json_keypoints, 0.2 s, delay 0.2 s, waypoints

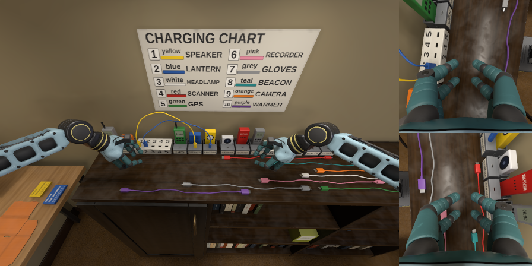R 516 -235 84, 24 49 -84, 97 -8 24, 18, tips 19 -17 131, 19 17 131, -19 18 131, -19 -18 131. L 519 247 88, 25 -45 -86, -97 -12 -22, 23, tips 19 19 131, 19 -20 131, -19 -20 131, -19 20 131. Base. Head 0 43. Camera 137 0 577, 73 0 -68, 0 -100 0
{"right": {"points": [486.6, -293.8, 184.3, 497.3, -233.3, 79.5, 534.4, -236.3, 88.5], "thumb": [18.6, -17.4, 131.0], "index": [18.6, 17.1, 131.1], "middle": [-18.6, 18.0, 131.3], "ring": [-18.6, -18.1, 131.1]}, "left": {"points": [489.0, 300.1, 190.9, 498.5, 244.1, 83.0, 540.0, 249.1, 92.6], "thumb": [18.6, 19.3, 130.8], "index": [18.6, -19.7, 131.1], "middle": [-18.6, -19.6, 131.0], "ring": [-18.6, 19.8, 131.4]}, "base": [0.0, 0.0, 0.000], "head": [0.001, 0.750]}

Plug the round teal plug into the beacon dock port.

{"right": {"points": [512.7, -267.9, 186.2, 497.5, -256.3, 66.2, 535.7, -256.6, 67.5], "index": [18.6, 17.1, 131.2], "middle": [-18.6, 17.3, 131.2]}, "left": {"points": [514.8, 261.9, 189.1, 498.2, 252.0, 68.7, 540.9, 251.5, 70.5], "index": [18.6, -19.7, 131.0]}, "base": [0.0, 0.2, 0.001], "head": [0.002, 0.750]}
